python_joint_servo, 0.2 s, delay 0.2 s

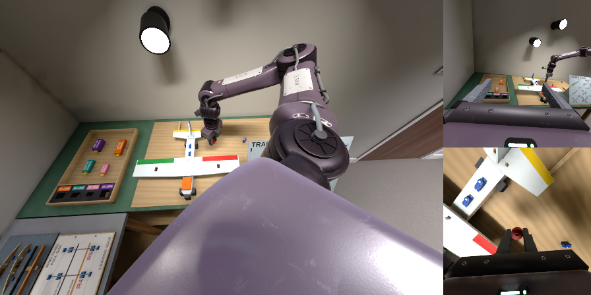R joints 94 73 -120 99 -63 -3 -67, 415 -409 112, 0 0 -100, 3 -100 0, 24. L joints -33 67 44 93 -60 61 -136, 449 397 402, 48 -88 -7, -87 -48 11, 110. Torso joints 827. Base. Head -53 55. Camera 97 -58 727, 34 -46 -82, -80 -60 0
right.servo_j([1.635, 1.273, -2.094, 1.720, -1.108, -0.046, -1.166])
right.gripper.move(0.024)
left.servo_j([-0.572, 1.166, 0.772, 1.624, -1.040, 1.061, -2.372])
left.gripper.move(0.110)
torso.move(0.827)
base.move(0.000, 0.000, 0.000)
head.move(-0.930, 0.958)

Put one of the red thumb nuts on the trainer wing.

right.servo_j([1.663, 1.118, -2.055, 1.811, -1.171, -0.055, -1.386])
right.gripper.move(0.011)
left.servo_j([-0.573, 1.166, 0.773, 1.624, -1.041, 1.061, -2.372])
